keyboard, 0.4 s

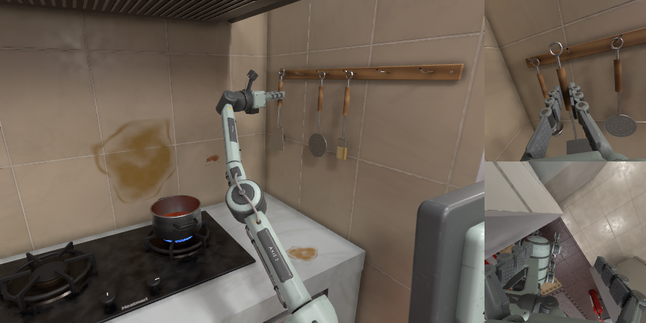R 669 322 599, 0 100 0, 97 0 -25, 116. L 128 67 1031, 72 -5 69, 69 0 -72, 14. Camera 577, 0 29 96, 100 1 0

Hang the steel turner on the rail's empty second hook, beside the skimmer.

L> d28 r4 w8 x14
